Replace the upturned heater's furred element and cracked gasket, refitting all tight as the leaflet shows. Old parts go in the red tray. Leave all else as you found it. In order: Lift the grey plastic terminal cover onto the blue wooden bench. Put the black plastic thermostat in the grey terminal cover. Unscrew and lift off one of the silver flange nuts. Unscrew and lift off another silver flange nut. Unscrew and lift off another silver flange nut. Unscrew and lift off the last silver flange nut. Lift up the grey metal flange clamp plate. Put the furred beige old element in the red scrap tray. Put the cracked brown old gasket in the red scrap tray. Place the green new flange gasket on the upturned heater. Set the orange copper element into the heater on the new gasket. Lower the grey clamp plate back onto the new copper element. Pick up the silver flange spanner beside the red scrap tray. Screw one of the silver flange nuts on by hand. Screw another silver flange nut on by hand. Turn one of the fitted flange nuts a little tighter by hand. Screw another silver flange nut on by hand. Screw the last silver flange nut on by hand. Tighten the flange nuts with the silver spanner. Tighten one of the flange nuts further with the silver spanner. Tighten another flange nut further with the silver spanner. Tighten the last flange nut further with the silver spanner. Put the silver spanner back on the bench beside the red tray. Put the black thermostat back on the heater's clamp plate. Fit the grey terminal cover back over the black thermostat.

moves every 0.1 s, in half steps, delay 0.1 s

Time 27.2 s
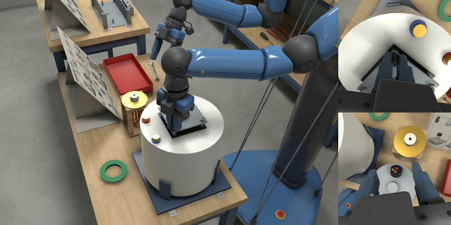C544 R492672493465585460425500567055e591639523 L506675415500600500415500552012e585615424

L500500498500392500500
L500500498498392500500
L500500498500392500500
L500498498500392500500
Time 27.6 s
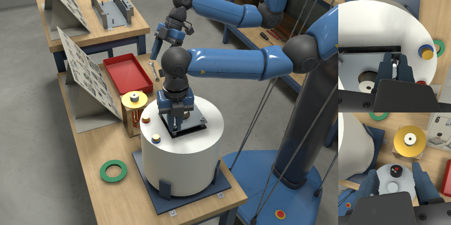C544 R492672493465585460425500567055e591639523 L505675415500600500404500472012e585615424

L502498498500392500500
L502498498498392500500
L502498498498394498500
L502498498500400498500
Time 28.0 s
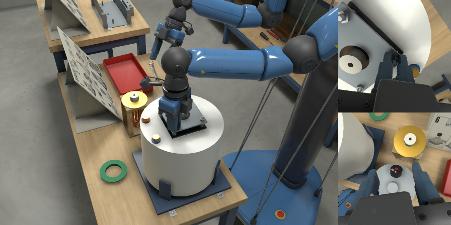C544 R492672493465585460425500567055e591639523 L505674415500600500456500410012e585616424

L502500498500438500500
L502500498500480500510
L502500498500498500509
hold
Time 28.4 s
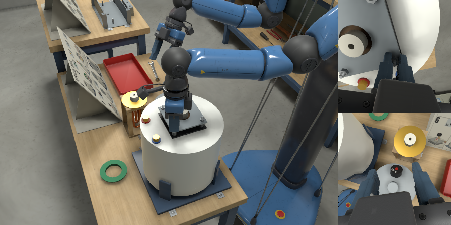C544 R492672493465585460425500567055e591639523 L505674415500600500493500400012e585615424

hold
hold
hold
L500498502500508500500
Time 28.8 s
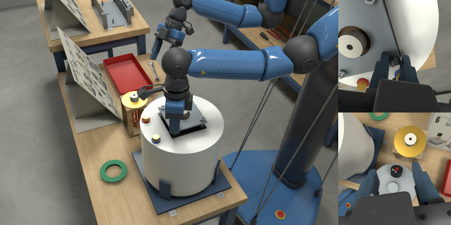C544 R492672493465585460425500566055e591639523 L506675414500600500493500400021e585616424

L500498502500548500500
L500500502500592500500
L500500500500610500500
L500498500500612500500
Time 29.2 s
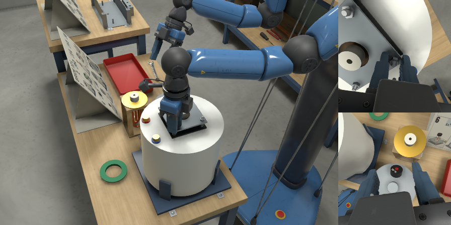C544 R492672493465585460425500567055e591639523 L506675415500600500448500415021e585615424

L500498500500612500500
L500500500500612500500
L500500500500614500500
L500500500500612500500
